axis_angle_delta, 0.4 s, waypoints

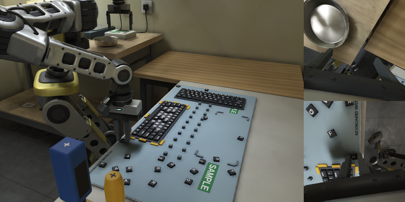R 117 -431 27, 0 0 -100, -85 53 0, 18. L 279 316 236, 0 0 -100, 87 -50 0, 110. Base. Camera -3 -1070 452, 29 86 -43, 95 -32 0

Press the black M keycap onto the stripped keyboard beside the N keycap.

right position: 0.1 0.0 -0.6; rotation: -0.37 -0.73 0.57 0.1
left position: 0.0 0.0 0.0
base: 0.0 0.0 0.0
